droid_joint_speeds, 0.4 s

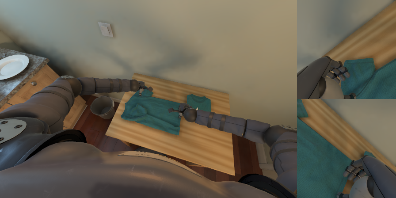R joints 48 37 -100 96 11 -58 93, 455 -136 829, -7 0 -100, 100 0 -7, 36, tips 15 21 124, 21 73 125, 4 72 125, -12 73 122, -28 75 109. L joints 53 33 -94 77 25 -46 75, 562 171 837, -7 0 -100, -100 1 7, 36, tips 15 -21 124, 21 -73 125, 4 -72 125, -12 -73 121, -28 -75 109. Torso joints 872. Camera 114 15 1566, 48 11 -87, 22 -98 0

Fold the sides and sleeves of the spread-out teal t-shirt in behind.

[0.13, -0.07, 0.03, -0.17, 0.10, 0.06, -0.07, 0.62, 0.000, 0.000, 0.000, 0.000, 0.000, 0.000, 0.000, 0.000, 0.000, 0.000, 0.000, 0.000, 0.000, 0.000, 0.000, 0.10, -0.10, -0.03, -0.22, 0.07, 0.15, -0.08, 0.62, 0.000, 0.000, 0.000, 0.000, 0.000, 0.000, 0.000, 0.000, 0.000, 0.000, 0.000, 0.000, 0.000, 0.000, 0.000, -0.002]
